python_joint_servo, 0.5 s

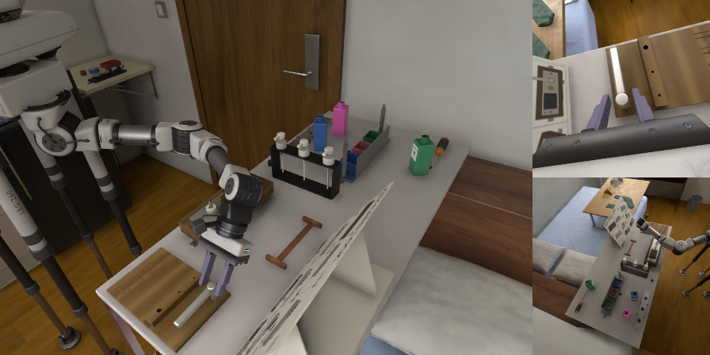R joints -31 81 81 76 67 79 64, 812 -198 45, -16 -60 -79, -96 26 0, 39. Torso joints 617. Base. Camera 1146 -582 679, -34 73 -59, 93 37 -7
arm.servo_j([-0.543, 1.409, 1.408, 1.320, 1.177, 1.374, 1.111])
arm.gripper.move(0.039)
torso.move(0.617)
base.move(0.000, 0.000, 0.000)

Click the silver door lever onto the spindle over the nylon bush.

arm.servo_j([-0.544, 1.385, 1.424, 1.317, 1.192, 1.357, 1.126])
